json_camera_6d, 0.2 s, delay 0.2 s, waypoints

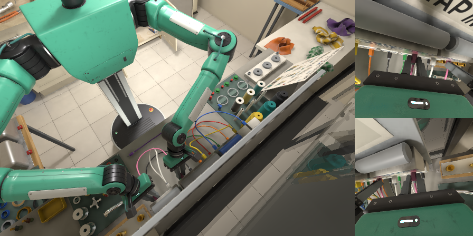R -93 311 637, 50 58 64, -74 67 -2, 15. L 14 235 677, 12 86 50, -76 41 -51, 15. Base. Camera 923, 0 -45 -89
{"right": {"position": [-0.093, 0.311, 0.637], "rotation": [0.444, 0.468, -0.764, -0.744, 0.668, -0.024], "gripper": 0.015}, "left": {"position": [0.014, 0.235, 0.677], "rotation": [0.640, 0.317, -0.700, -0.758, 0.407, -0.510], "gripper": 0.015}, "base": [0.000, 0.000, 0.000]}

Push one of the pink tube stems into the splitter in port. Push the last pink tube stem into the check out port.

{"right": {"position": [-0.091, 0.314, 0.636], "rotation": [0.441, 0.460, -0.771, -0.742, 0.669, -0.026], "gripper": 0.024}, "left": {"position": [0.017, 0.239, 0.675], "rotation": [0.639, 0.310, -0.704, -0.758, 0.406, -0.510], "gripper": 0.024}, "base": [0.000, 0.000, -0.001]}
